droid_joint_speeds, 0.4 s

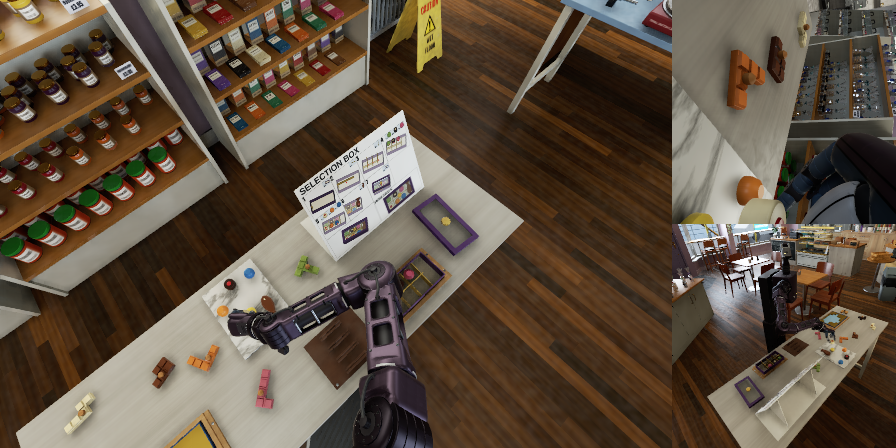R joints 36 56 -63 117 10 -52 13, 503 -197 96, 48 -39 -79, 67 75 4, 16, tips 13 19 104, 13 60 105, 6 37 55, -8 34 49, -18 34 44. Torso joints 770. Base. Camera 152 -210 1008, 26 -35 -90, -88 -48 -6

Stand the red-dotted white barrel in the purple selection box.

[-0.47, 0.88, 0.03, 0.39, -0.44, 0.61, 0.52, 0.98, 0.000, 0.000, 0.000, 0.000, 0.000, 0.000, 0.000, 0.003, -0.004, 0.001, 0.002, -0.004, -0.001, 0.002, -0.002, -0.001, 0.000, 0.000, 0.000]
